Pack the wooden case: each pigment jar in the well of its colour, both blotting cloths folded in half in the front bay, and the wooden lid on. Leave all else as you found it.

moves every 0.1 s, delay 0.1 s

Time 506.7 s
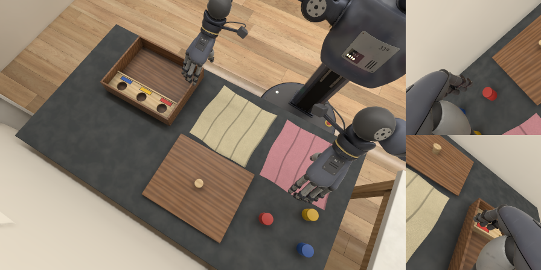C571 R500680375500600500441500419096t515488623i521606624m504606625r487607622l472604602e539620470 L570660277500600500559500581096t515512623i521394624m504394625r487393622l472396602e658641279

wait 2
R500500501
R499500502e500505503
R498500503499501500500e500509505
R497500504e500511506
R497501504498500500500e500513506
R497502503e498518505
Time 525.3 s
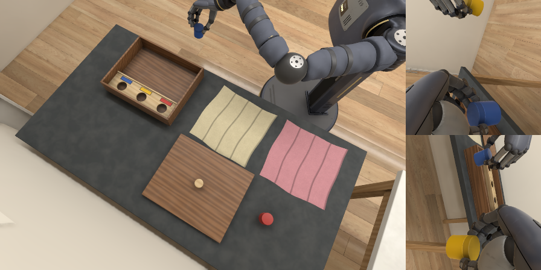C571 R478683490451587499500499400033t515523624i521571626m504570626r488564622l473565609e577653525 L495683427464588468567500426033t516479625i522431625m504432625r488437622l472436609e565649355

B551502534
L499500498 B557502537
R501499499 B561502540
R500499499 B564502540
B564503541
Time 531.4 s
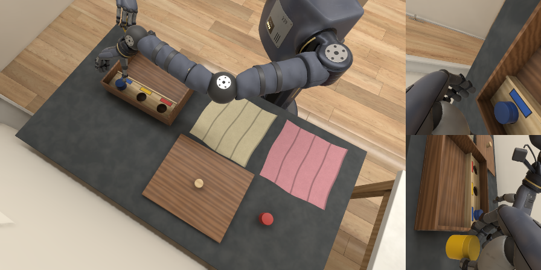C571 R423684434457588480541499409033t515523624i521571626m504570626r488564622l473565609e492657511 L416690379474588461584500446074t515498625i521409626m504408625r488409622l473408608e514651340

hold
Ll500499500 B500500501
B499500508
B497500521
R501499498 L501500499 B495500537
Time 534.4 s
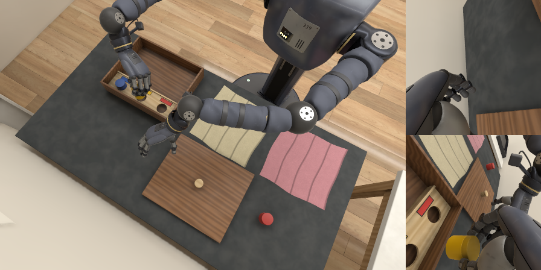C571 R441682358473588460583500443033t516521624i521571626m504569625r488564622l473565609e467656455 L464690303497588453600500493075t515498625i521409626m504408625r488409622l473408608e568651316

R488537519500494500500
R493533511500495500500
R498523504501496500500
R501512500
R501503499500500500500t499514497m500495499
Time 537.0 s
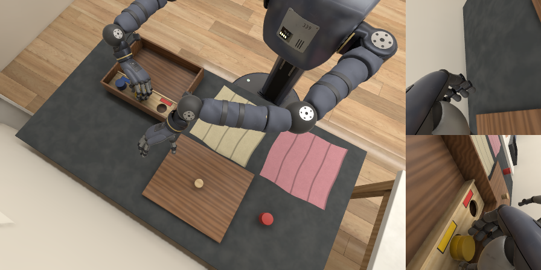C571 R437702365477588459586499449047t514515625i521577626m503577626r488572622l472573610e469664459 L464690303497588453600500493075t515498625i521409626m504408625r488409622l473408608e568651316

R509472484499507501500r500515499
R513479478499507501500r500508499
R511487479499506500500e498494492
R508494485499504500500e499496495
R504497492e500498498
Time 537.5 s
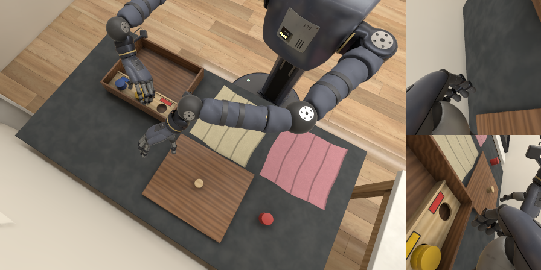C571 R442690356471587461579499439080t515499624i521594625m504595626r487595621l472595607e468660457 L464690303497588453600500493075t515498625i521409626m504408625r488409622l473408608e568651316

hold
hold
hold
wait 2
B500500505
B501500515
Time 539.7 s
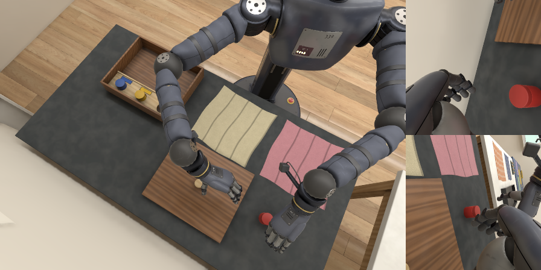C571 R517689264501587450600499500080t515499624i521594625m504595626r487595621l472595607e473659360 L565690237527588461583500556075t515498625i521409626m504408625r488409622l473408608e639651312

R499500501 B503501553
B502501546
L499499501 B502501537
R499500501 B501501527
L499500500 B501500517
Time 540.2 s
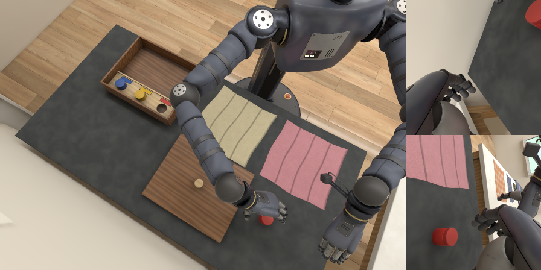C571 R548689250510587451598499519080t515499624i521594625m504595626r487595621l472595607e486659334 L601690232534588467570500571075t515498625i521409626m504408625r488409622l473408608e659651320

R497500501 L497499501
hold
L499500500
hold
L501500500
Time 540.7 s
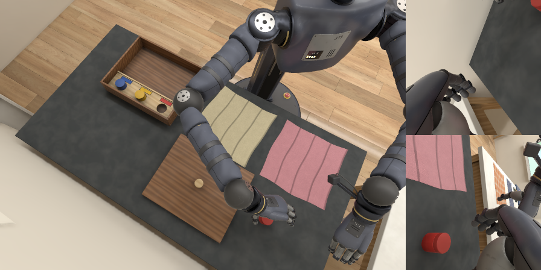C571 R552689248512587452597499522080t515499624i521594625m504595626r487595621l472595607e489659331 L605690232535588468568500573075t515498625i521409626m504408625r488409622l473408608e661651322

hold
hold
hold
R501506500t500508500i500491500m500492500r500491500l500484503
R502513499t500512500i500487500m500489500r500487500l500481503
R504522499t500511500i500488500m500489500r500488500l500484501
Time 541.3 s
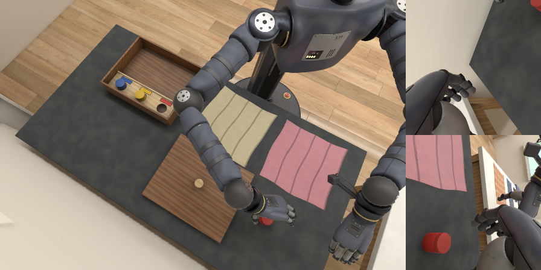C571 R552690248512587452597499522077t515501625i521592625m504593626r488593621l472592608e489660331 L605690232535588468568500573075t515498625i521409626m504408625r488409622l473408608e661651322

R505528498500499500500t500511500i500488500m500488500r500488500l500489500
R504529499t500510500i500488500m500488500r500488500l500490500
R502525499t500510500i500488500m500487499r500488500l500495500
R501520500t500510500i500490500m500488500r500490500l501496500
R500515500t500510500i499500500m500494500r500495500
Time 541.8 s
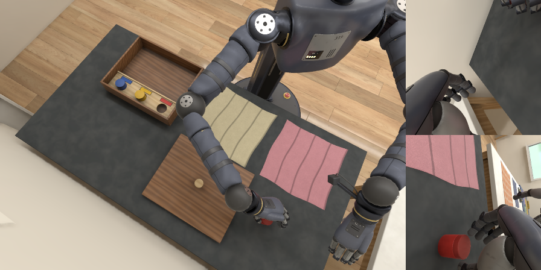C571 R554704247512587452597499523039t515518625i521572625m504573626r488572621l472569609e490666331 L606690232535588468568500573075t515498625i521409626m504408625r488409622l473408608e661651322

R500508500t500500499i500499500m499500500r500495500l500497500
Rt501507499i500495499m500499499
R500503500t502513497i500490498m500496498
Rt503518496i499489497m500495498
hold
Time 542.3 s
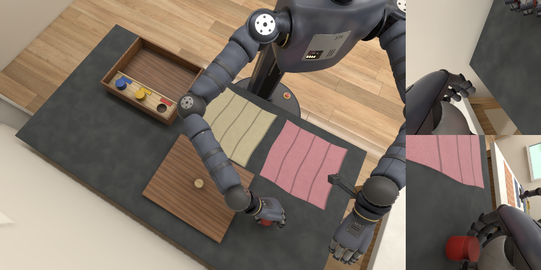C571 R554708247513587452597499523034t514521625i521570626m504570626r488564621l472566609e491668332 L606690232535588468568500573075t515498625i521409626m504408625r488409622l473408608e661651322

Rt503518496i499489497m500493498r500498500l500498500
hold
hold
hold
R500493500500501500500 L506500502500499501500
R499484501500503500500 L513500505501497502500
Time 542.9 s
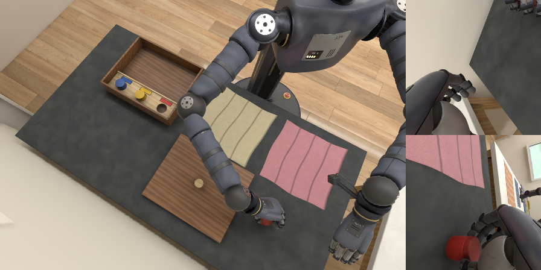C571 R554708247512587452597499523033t514521624i521569625m503569625r488562621l472564609e491668332 L606690232535588468568500574075t515498625i521409626m504408625r488409622l473408608e661651322

R495472501501505500500e492485504 L521499508501495503500
R487465503501506500500 L527499511501493504500
R473468504501507500500 L532499513502492505500
R462477506501507500500 L535499513502492505500
R456481506501507500500 L536499513502491505500
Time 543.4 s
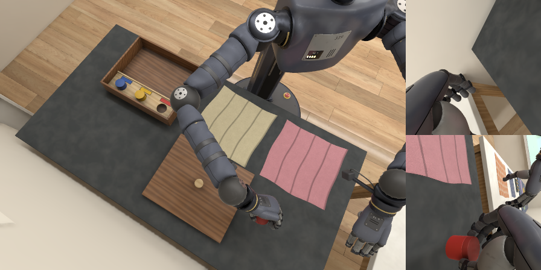C571 R545693248507587452599499512033t516521624i521569625m503568625r488562621l472564609e486661334 L620690237531591474559503581075t515498625i521409626m504408625r488409622l473408608e675653324

R455484507501508500500t500518496 L535499514503491506500e533501511
R457485506501508500500 L533499513502492505500e529501511
R462487506501506500500 L530499511502493504500e525502511
R471490504501505500500 L523500508502495503500e519500509
R480494502 L515500505501496502500
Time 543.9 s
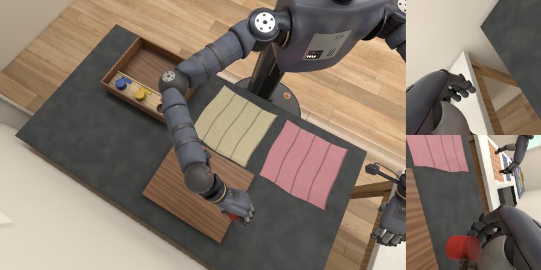C571 R522685252501588453600499499033t515521624i521569625m503569625r488562621l472564609e477656345 L637689244526595482545505589075t515498625i521409626m504408625r488409622l473408608e692654330

R490496501500502501500 L507500503
hold
hold
hold
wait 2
R501500500
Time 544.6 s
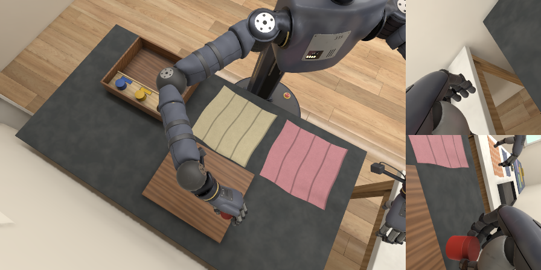C571 R518684252499588453600499497033t515521624i521569625m503569625r488562621l472564609e475655347 L640689245525595483543505590075t515498625i521409626m504408625r488409622l473408608e696654331

hold
hold
hold
B498500496
B491500486
L500499501 B481500471
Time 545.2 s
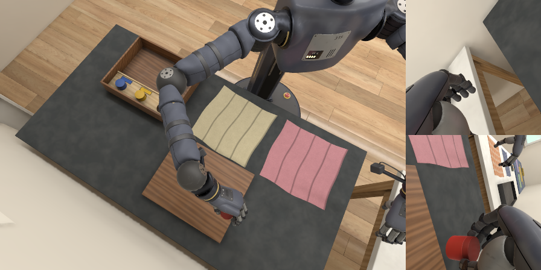C571 R518684253499588453600499496033t515521624i521569625m503569625r488562621l472564609e475655347 L639690245525595483543505590075t515498625i521409626m504408625r488409622l473408608e695654331

L498497503500500500500 B472501457
R497498505 B465502445
Rt500518496m501494498 L498498502 B460502438
B457503434
B455503431
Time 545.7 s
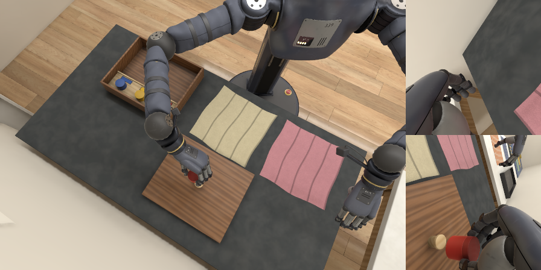C571 R489684286491588454598499479033t515521624i521569625m503569625r488562621l472564609e465655387 L608689257522595479559504581075t515498625i521409626m504408625r488409622l473408608e678654331

R500498501 L500499501 B456503433
B459502439
B465502446
B472501456
R501501497 L502502498 B481501470
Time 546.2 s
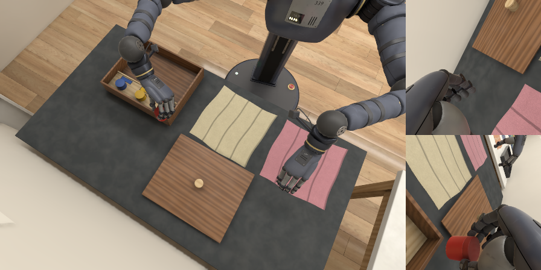C571 R461684341480588458590499455033t514521624i521569625m504569625r488562621l472564609e462655444 L569689283516595474577505564075t515498625i521409626m504408625r488409622l473408608e655654338

R502501497 B491500485
R502501496 L502502497
hold
hold
hold
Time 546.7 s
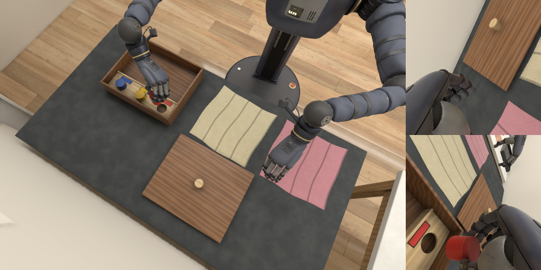C571 R458684352477588459587499451033t514521624i521569625m504569625r488562621l472564609e463656456 L562690289515595474580504560075t515498625i521409626m504408625r488409622l473408608e651654340

hold
hold
hold
R501506499
R502513500
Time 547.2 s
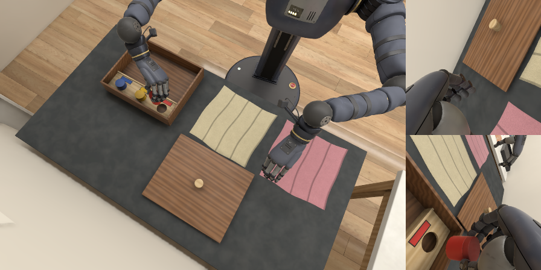C571 R457684353477588459587499450033t514521624i521569625m504569625r488562621l472564609e463656456 L561690290514595473580504559075t515498625i521409626m504408625r488409622l473408608e651654340

R503522499
R503526498
R504523498500499500500
R503516499
R502508500
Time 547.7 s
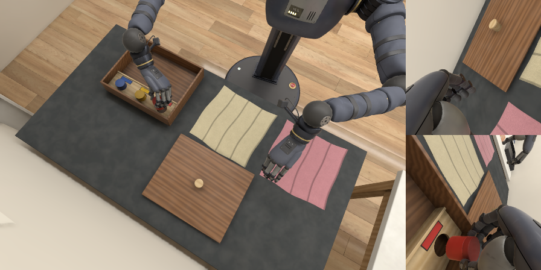C571 R458695352478589459587499451033t514521624i521569625m504569625r488562621l472564609e464659457 L561689290514595473580504559075t515498625i521409626m504408625r488409622l473408608e650654340

hold
R500500500
hold
hold
R500503501
R500507501
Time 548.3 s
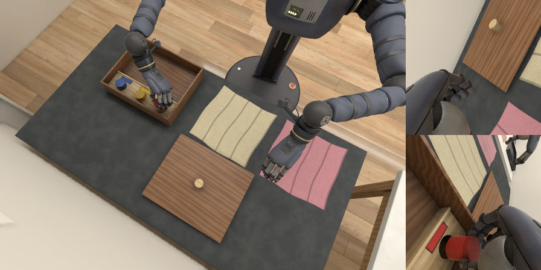C571 R459698352478588459587499451033t514521624i521569625m504569625r488562621l472564609e464660457 L561689290514595473580504559075t515498625i521409626m504408625r488409622l473408608e650654340

R500512501
R500515501t502518496
R500514500
R500511500
hold
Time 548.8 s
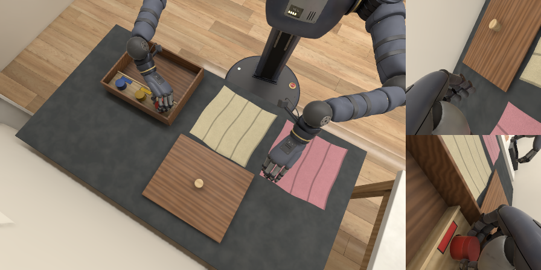C571 R459704352478588459587499451033t514521624i521569625m504569625r488562621l472564609e464662457 L561689290514595473580504559075t515498625i521409626m504408625r488409622l473408608e650654340

R500501500
R500500500
hold
Rt501514497i500491498m500495498 L501500500t500498500i500503500m500504500r500504500l500504501
Rt500505500i500497500m500498500 L504500500500499500500t500490500i500511500m500512500r500512500l500510501
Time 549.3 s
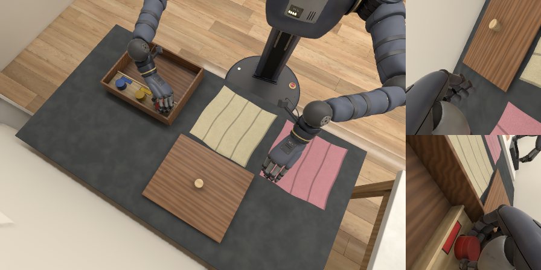C571 R459706352478588459587499451033t514521624i521569625m504569625r488562621l472564609e464662457 L561689290514595473580504559075t515498625i521409626m504408625r488409622l473408608e650654340

R500499500t500499500i500501500m500501500r500501500l500501500 L507500499501498501500r500511500l500505501
Rt500498500i500502500m500502500r500503500l500503500 L509500499t500491500i500504500m500505500r500505500
R500497500t500497500i500503500m500503500r500504500l500504500 L509500499501498501500t500498500i500503500m500503500r500502500l499502499
R500490500500502499500t500496500i500504500m500504500r500505500l500505500 L511499499501497501500t500498500l500503499
R501481500501505498500t500494500i500507500m500508500r500511500l500514500 L514499498502497501500m500501500
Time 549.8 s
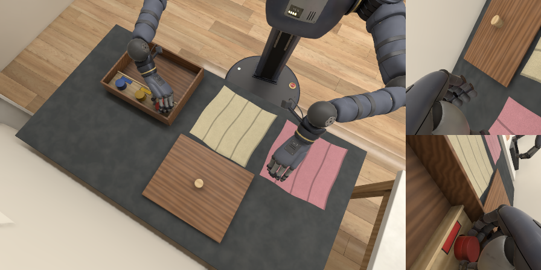C571 R459705352478588459587499451038t514519625i521572626m504571625r488565621l472567609e464662457 L565690289514596475579505562054t515488625i521418626m504419625r488419622l473416610e654655340

R504468498502509497500t501496500r500512500l500514500 L517500498502497502500t501492499i500504499m500502500
R511460496502511496500t501498500r500511500e498486499 L519500498502496502500t500498500i500502500m500501500
R524464491502513496500e498485495 L520500497502495502500i500499500m500500501
R538474486502514495500 L520500497502495502500m500499500
R547487482502514494500t500501500 L521500498503496502500
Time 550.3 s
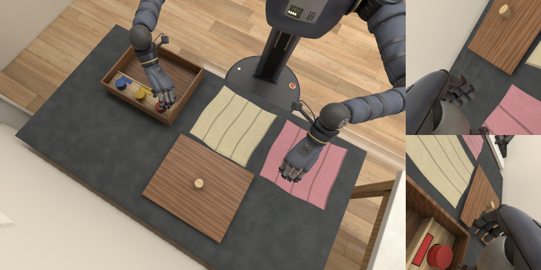C571 R464689350476591466577496437050t515514625i521579626m504579625r487579621l472582609e463656457 L574689288512597479574505568048t515484625i521422626m504421625r488420622l473418609e661656340

R549497481502514494500 L522499497503495502500t500501500
R550501480502514495500 L522499497502495502500e519496504
R551502481503514495500 L522500497502495502500e517498504
R551502481502514494500 L522500497503495502500e518499505
R550501481502515494500 L522501498503495502500e517501505
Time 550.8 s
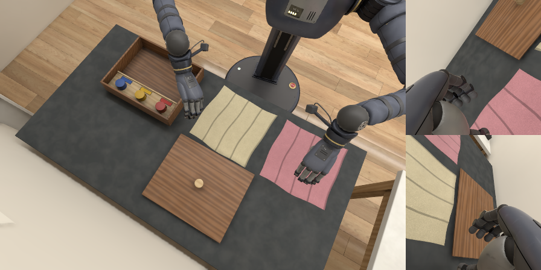C571 R491686340478595476557493418049t515514625i521579626m504579625r487580621l472582609e465656445 L586689287510598484567505574050t515485625i521420625m504420625r488420622l473418609e671656342

R549501481502515494500 L522500497502495502500
R550501481502514495500 L522500497503495502500
R550502482503514495500 L522499498503495502500
R550501481502514494500 L522499498502495502500
R550501481502514494500 L521500497502495502500
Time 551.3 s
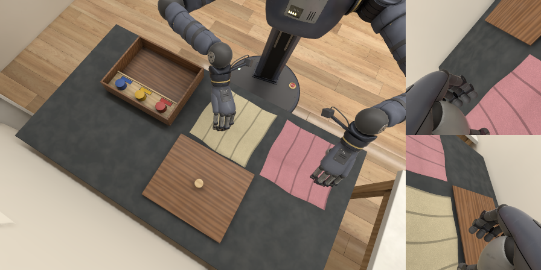C571 R519687330482597486532492406049t515514625i521579626m504579625r487580621l472582609e473657423 L598689286507599491559503580050t515485625i521420625m504420625r488420622l473418609e680656345

R549502481502514495500 L520500497502496502500
R549502481502514495500 L520500498502496502500
R550501482502515495500e538498462 L520500498502496502500
R550501482502515495500e540496465 L517499498502496502500
R549501482502514495500e543497468 L514499498502496502500
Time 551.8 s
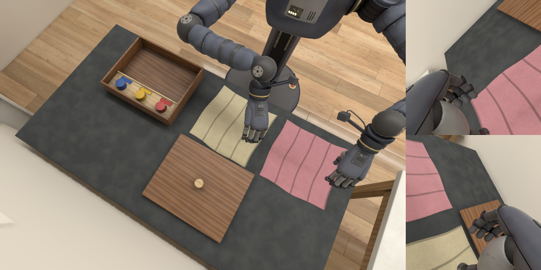C571 R546688319490599494504494400049t515515625i521579626m504579625r487580621l472582609e491658400 L609689284504600495552502585050t515485625i521420625m504420625r488420622l473418609e688657349

R546502482502513495500e546499471 L512500499502497501500
R542501484502512495500e544498476 L510500499501498500500
R533501488501509496500e534499484 L508500499501498500500
R522500492500506498500e522498491 L507499499501498501500
R510500496500503499500 L504499500
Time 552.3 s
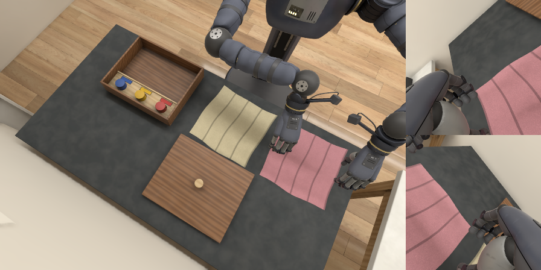C571 R570689310498600499481499402049t515515625i521579626m504579625r487580621l472582609e514657386 L616689284502600498547501588050t515485625i521420625m504420625r488420622l473418609e692656351

hold
R500500501
hold
hold
Lt500503500i501496501m500499500r500501500
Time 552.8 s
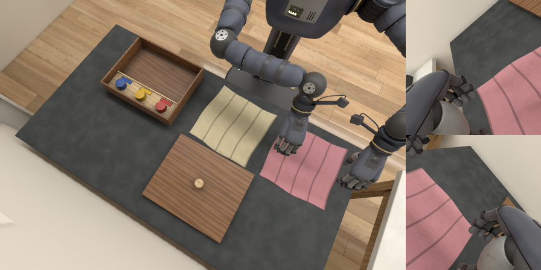C571 R573689310499600500478499402049t515515625i521579626m504579625r487580621l472582609e517656384 L617689284501600498547501589050t515485625i521420625m504420625r488420622l473418609e693656351

Lt500511501i501488501m501492501r500515494l501507500
Lt501516500i502483500m501482501r501534477l504528493
Lt500521498i502479498m502478500r502536458l506542472
Lt500517498m502482499r503521455l505533456
Lr502507471l502514462
Lr500501489l500500480
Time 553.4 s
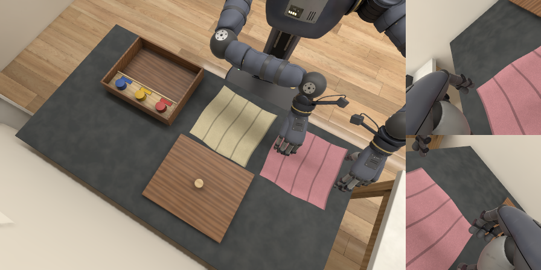C571 R573689310499600500478499402049t515515625i521579626m504579625r487580621l472582609e517657384 L617689284501600498547501589096t515508624i523396625m506398626r490459581l478461582e693656351

Lr500500498l500499493
Ri500501500 Lm500499500r500500496l501499497
Rt500497500i500505501m500502500r500499500
Rt500489501i501512501m501509501r500487496l501493500 Lr500500498
Rt500480500i502521500m502518501r501469479l504473493 Lr500500499
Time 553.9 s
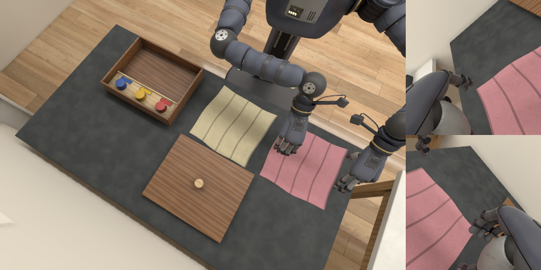C571 R573689310499600500478499402051t515514625i521580626m504579625r487580621l472582609e517657384 L617689284501600498547501589096t515512623i523394624m506394625r490460567l479461560e693656351

Rt500478498i502520498m502523500r502462456l507458472
Rt500484498m502518499r502476452l505467457
Ri501505498r501491471l502486460
Rl501498480
Rr501500498l501500495
